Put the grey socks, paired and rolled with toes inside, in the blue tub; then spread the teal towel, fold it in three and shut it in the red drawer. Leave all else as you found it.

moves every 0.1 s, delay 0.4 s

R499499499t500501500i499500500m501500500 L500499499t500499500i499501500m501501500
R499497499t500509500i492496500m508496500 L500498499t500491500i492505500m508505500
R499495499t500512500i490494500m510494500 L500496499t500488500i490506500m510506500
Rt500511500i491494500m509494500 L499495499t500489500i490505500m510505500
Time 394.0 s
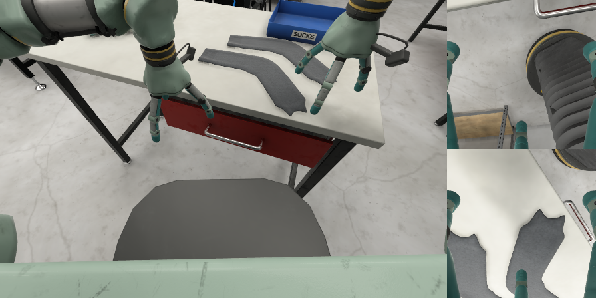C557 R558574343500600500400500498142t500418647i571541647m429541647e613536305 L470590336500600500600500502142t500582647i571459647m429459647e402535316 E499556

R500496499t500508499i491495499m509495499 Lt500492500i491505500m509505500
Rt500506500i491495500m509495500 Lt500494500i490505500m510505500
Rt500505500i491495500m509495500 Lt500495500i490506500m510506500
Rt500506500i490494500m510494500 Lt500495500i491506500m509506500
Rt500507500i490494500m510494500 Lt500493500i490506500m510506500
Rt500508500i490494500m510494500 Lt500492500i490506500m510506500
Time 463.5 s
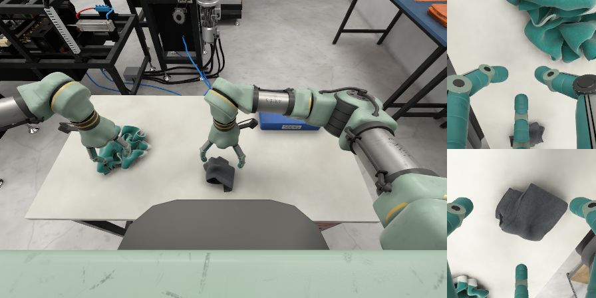C558 R500637333500600500481499402120t500432646i559534646m441534646e569580322 L413632331500600500458500591036t500526647i523487646m478487647e365561281 E500557

R498515500500495500500
R497522500501494500500
R497528500501494500500e494512497
R498532500e495511497
R499535500
R500537499500499501500
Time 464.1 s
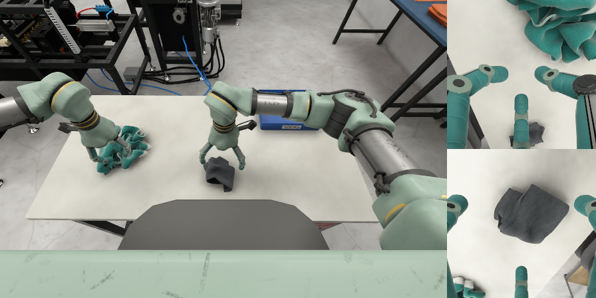C558 R499641334500600499484499401130t500426646i563536646m437536647e569581322 L413632331500600500458500591036t500526647i523487646m478487647e365561281 E500557

R501536499
R501534499
R501528499
R501521498
hold
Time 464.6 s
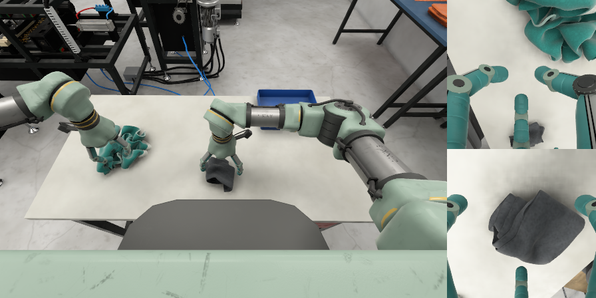C558 R498654334500600500489500401131t500426646i563537646m436537647e567586320 L413632331500600500458500591036t500526647i523487646m478487647e365561281 E500557

R501505499
hold
hold
hold
hold
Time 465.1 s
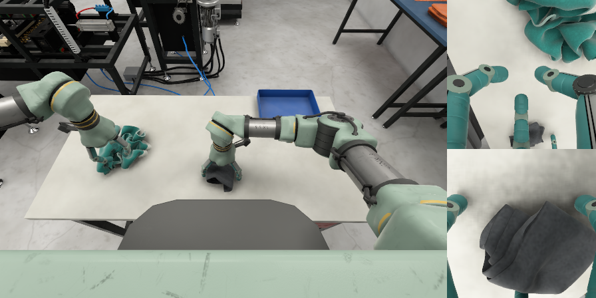C558 R498664334499600500489500401131t500426646i563537646m436537647e566593317 L413632331500600500458500591036t500526647i523487646m478487647e365561281 E500557

hold
Rt500510500i492496500m507496500
Rt500514500i489494500m511494500
Ri489494500m510494500
Rt500506500i490494500m510494500
Rt500503500i489494500m511494500
Rt500503500i489494500m511494500
Rt500506500i490494500m511494500
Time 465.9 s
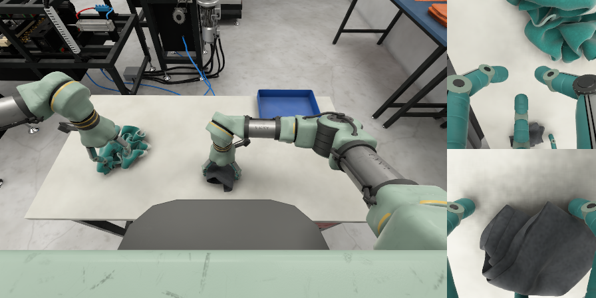C558 R498664334499600500489500401112t500437647i555532646m444532647e566593317 L413632331500600500458500591036t500526647i523487646m478487647e365561281 E500557

Rt500508500i490494500m510494500
Rt500509500i490494500m510494500
Rt500509500i490494500m510494500
Rt500511500i490494500m510494500
Rt500512500i496497500m504497500
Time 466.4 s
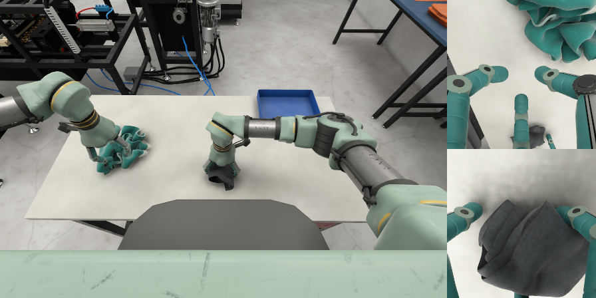C558 R498664334499600500489500401084t500444647i541524646m459524647e566593317 L413632331500600500458500591036t500526647i523487646m478487647e365561281 E500557

Rt500512500i496498500m505498500
Rt500502500m502499500
Rt500502499i492496498m508496498
Rt500504500i498499500m502499500
Rt500505500
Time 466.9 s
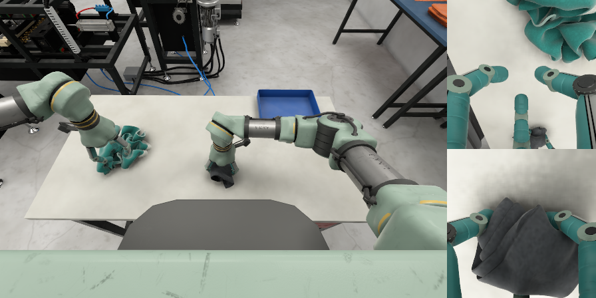C558 R498664334499600500489500401057t500459647i529517647m470517647e566593317 L413632331500600500458500591036t500526647i523487646m478487647e365561281 E500557

hold
Ri496498499m504498499
Rt500502500i501500500m499500500
Rm499500500
Rt500502500i502501500
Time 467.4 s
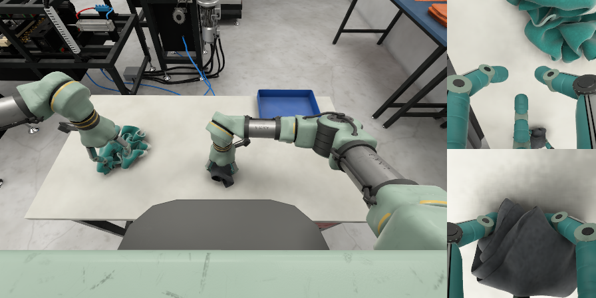C558 R498664334499600500489500401047t500467647i526515647m473515647e566593317 L413632331500600500458500591036t500526647i523487646m478487647e365561281 E500557

Rt500502500i501501500
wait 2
R501491499
R501482499
R501467499
R503457501501500500500t500499500
R510454508502499500500
R520458517503499499500
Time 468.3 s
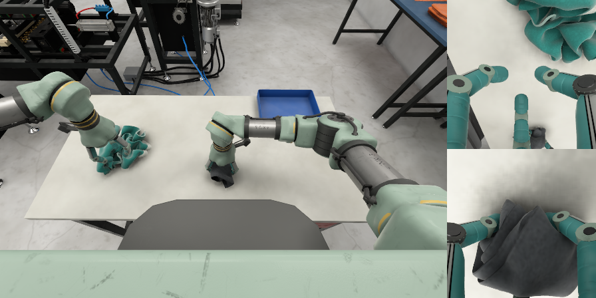C558 R498663334499600500489500401046t500470647i528516647m473515647e566593317 L413632331500600500458500591036t500526647i523487646m478487647e365561281 E500557

R533470530505498499500
R543482540507498499500
R551490548509498499500
R554494551509498499500
R555496553510498499500
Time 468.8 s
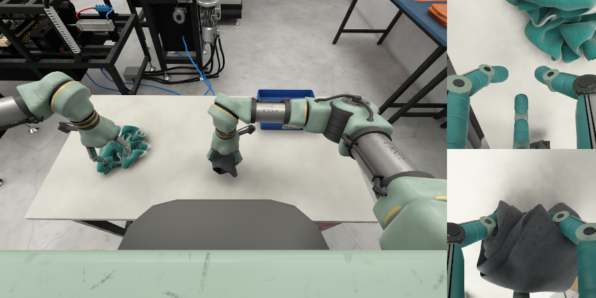C558 R502648338500600502490502401047t500469647i527516647m473515647e570583321 L413632331500600500458500591036t500526647i523487646m478487647e365561281 E500557

R555497553510497500500
R556497553510497500500
R556496553510497499500
R557496553511498499500
R556496554511498499500
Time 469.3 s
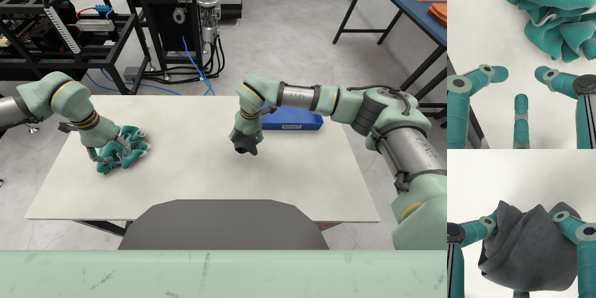C558 R521645357501599514493514401047t500469647i527516647m473515647e583576319 L413632331500600500458500591036t500526647i523487646m478487647e365561280 E500557

R556496554511498499500
R556497553510497499500
R554496551510497499500
R551497547510498499500
R542497538508499500500
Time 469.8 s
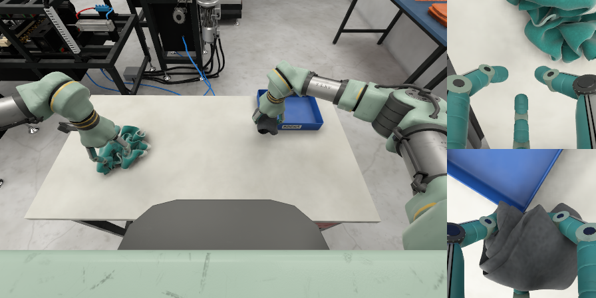C558 R543644380501596527496527404047t500469647i527516647m473515647e593574316 L413632331500600500458500591036t500526647i523487646m478487647e365561280 E500557

R531498528506499500500
R519498516
hold
hold
hold
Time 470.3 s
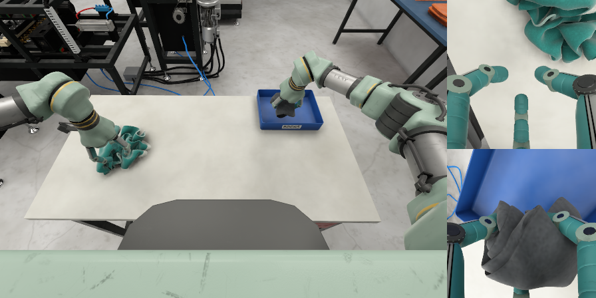C558 R561643398501593538500538407047t500469647i527516647m473515647e595575314 L413632331500600500458500591036t500526647i523487646m478487647e365561280 E500557

hold
hold
hold
hold
hold
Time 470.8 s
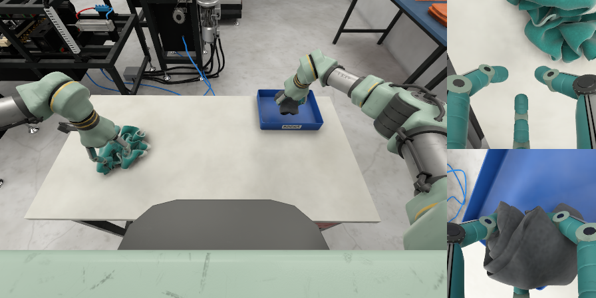C558 R566643403500591541500541409047t500469647i527516647m473515647e594575315 L413632331500600500458500591036t500526647i523487646m478487647e365560280 E500557

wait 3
R501503500
R502508502
R503518506
R504526509
R506531511
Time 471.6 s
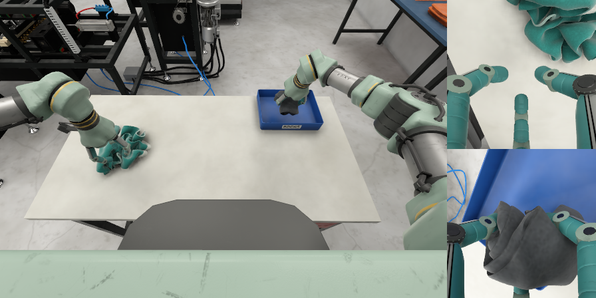C558 R566643403500591541500541409047t500469647i527516647m473515647e594575315 L413632331500600500458500591036t500526647i523487646m478487647e365560280 E500557

R508533512
R511529511
R513525509t500496500i503502500m497502500
R513518506t500487500i511506500m489507500
R510512503t500480500i517510500m483511500
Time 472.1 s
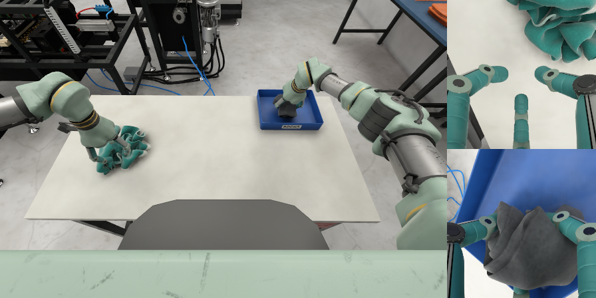C558 R567650406500591540500540409047t500469647i527516647m473515647e588579316 L413632331500600500458500591036t500526647i523487646m478487647e365561280 E500557

R507506500t500476500i521512500m479513500
R503501497m480512499
Ri512508500m483511499
R501500495i509507499m486510498
Ri507506500m490508499
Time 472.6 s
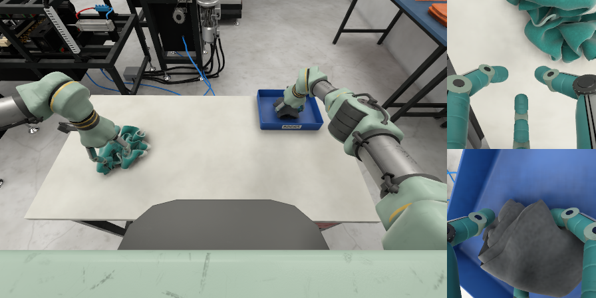C558 R572661411500591541500541409075t500453647i539522647m461522647e574584319 L413632331500600500458500591036t500526647i523487646m478487647e365560280 E500557

R501500496i506506499m493507499
hold
R500499495m498505500
R500496494m499504500
R500491492m501504500
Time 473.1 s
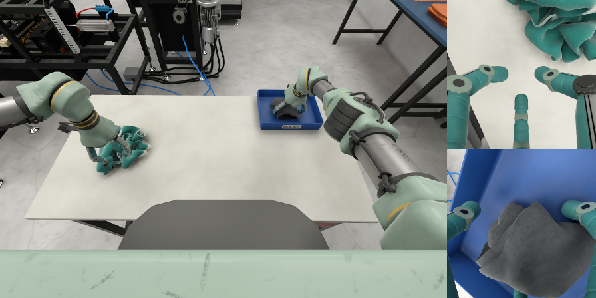C558 R572660412500591541500541409107t500440647i552529646m443531646e572583320 L413632331500600500458500591036t500526647i523487646m478487647e365561281 E500557

R501480488i499500501m502502501
R501467483i497498501m504499501
R501456478i496497501m505496501
R501451475m504496500
R500457477
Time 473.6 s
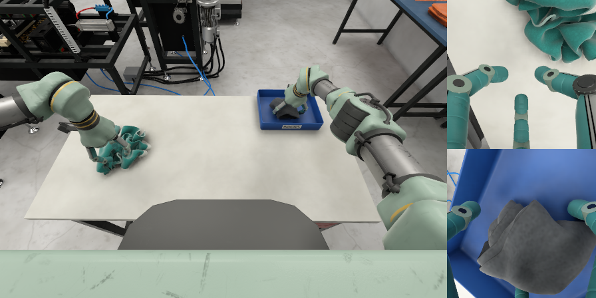C558 R572660411500591540500540409112t500440647i556533646m442534646e575583319 L413632331500600500458500591036t500526647i523487646m478487647e365561280 E500557

R500466483i499499500m501498500
R500479489
hold
hold
hold
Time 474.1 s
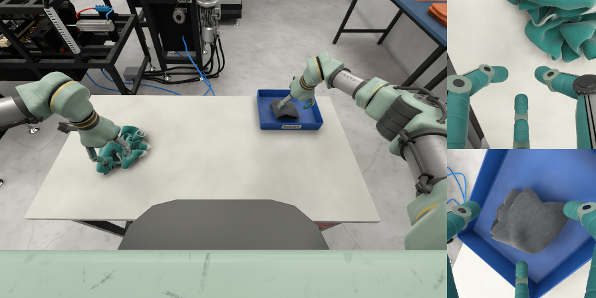C558 R572645404501591541500541409105t500440647i552531647m448531646e595576314 L413632331500600500458500591036t500526647i523487646m478487647e364560280 E500557

hold
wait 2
R498498491499500500500t500502500i497498500m503498500 L501499504500502500500t500503500i503498501m497499500
R496498481497500500500t500511500i490494500m510494500 L501500510500505500500t500505500i504498501m496498500
R492497465494500500500i490494500m510494500 L501502520500509500500i504498500m496498500
R488496451491500500500t500509500i490494500m511494500 L501503528500512500500
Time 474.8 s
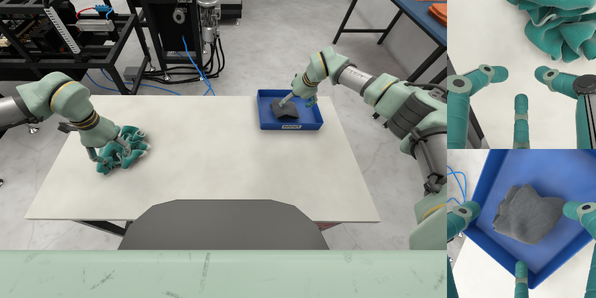C558 R572640401500591541500541409104t500440647i552530647m448530647e599573312 L413632331500600500458500591036t500526647i523487646m478487647e365561280 E500557

R485495439488500500500t500505500i490494500m510494500 L501504535500515500500
R483495433487500500500t500504500i490494500m510494500 L501504539501517500500
R483496430486500500500t500509500i490494500m510494500 L501505541501518500500
R482496428486500500500t500512500i490494500m509495500 L501505542501518500500
R482495428485500500500t500512500i495497500m504498500 L500505542500518500500
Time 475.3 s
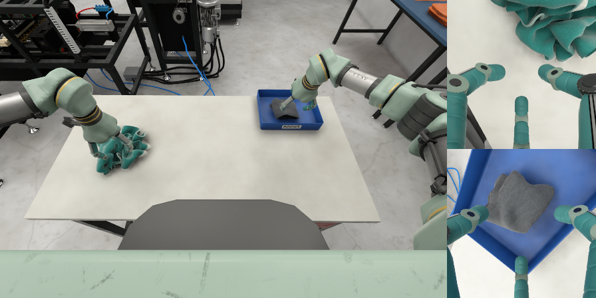C558 R570639393500593536500536407082t500451647i542525647m458524647e604572310 L413633336500600500466500594045t500531647i526485647m474485647e367561284 E500557

R482495428485500501500t500506500i496498500m504498500 L500504542500517501500
R482496430485500501500i499500500m501500500 L500504541501517501500
R483496434486500500500t500504499i494497499m506497499 L501504538501516500500
R487497446489500500500t500503500i499499500m501499500 L501503531501513500500
R490497460492500500500t500504499i496497499m504497499 L501501522501510500500
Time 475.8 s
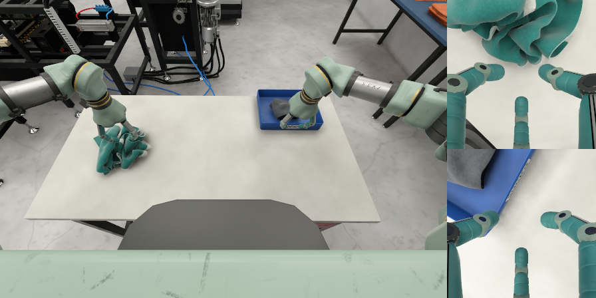C558 R563638365501598519500519402052t500464647i529516647m471517647e612568304 L413636353501600500489500599046t500531647i527485646m473485647e375562295 E500557

R494498475t500501500i502501500m499500500 L500500512
R497499487497500500500 L500499505
R499499494t500499500
hold
hold
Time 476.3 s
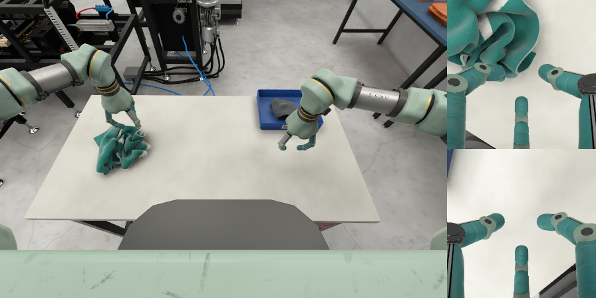C558 R557637341500600503500503400044t500469646i525514646m474515646e615567301 L413638367501600500510500600046t500531647i527485646m473485647e384562304 E500557

hold
hold
hold
R500499500 L501498498
hold
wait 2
